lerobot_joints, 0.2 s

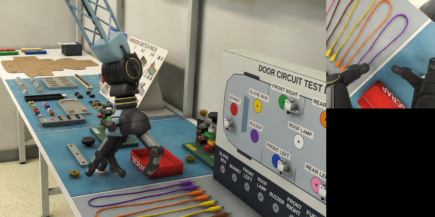R joints 30 26 9 126 -45 28 -103, 533 -269 42, 0 -29 -96, -52 82 -25, 56, tips 0 -41 164, 30 125 157, 0 38 166, -30 126 156. Torso joints 449. Base. Camera -37 -1268 564, 52 80 -28, 84 -54 4
{"j1.pos": 29.7, "j2.pos": 26.4, "j3.pos": 9.1, "j4.pos": 126.5, "j5.pos": -44.9, "j6.pos": 28.3, "j7.pos": -102.7, "grip.pos": 37, "thumb_x.pos": 0.0, "thumb_y.pos": -40.9, "thumb_z.pos": 164.2, "index_x.pos": 30.3, "index_y.pos": 124.5, "index_z.pos": 157.1, "middle_x.pos": 0.0, "middle_y.pos": 38.5, "middle_z.pos": 165.8, "ring_x.pos": -30.3, "ring_y.pos": 125.8, "ring_z.pos": 155.6, "t1.pos": 449.1, "forward.pos": 0.0, "left.pos": 0.0, "turn_left.pos": 0.0}

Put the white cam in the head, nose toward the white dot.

{"j1.pos": 30.4, "j2.pos": 26.1, "j3.pos": 8.2, "j4.pos": 127.2, "j5.pos": -46.1, "j6.pos": 27.4, "j7.pos": -103.1, "grip.pos": 37, "thumb_x.pos": 0.0, "thumb_y.pos": -41.0, "thumb_z.pos": 164.1, "index_x.pos": 30.3, "index_y.pos": 124.7, "index_z.pos": 157.5, "middle_x.pos": 0.0, "middle_y.pos": 38.2, "middle_z.pos": 165.7, "ring_x.pos": -30.3, "ring_y.pos": 122.0, "ring_z.pos": 158.4, "t1.pos": 449.1, "forward.pos": 0.0, "left.pos": 0.0, "turn_left.pos": 0.0}
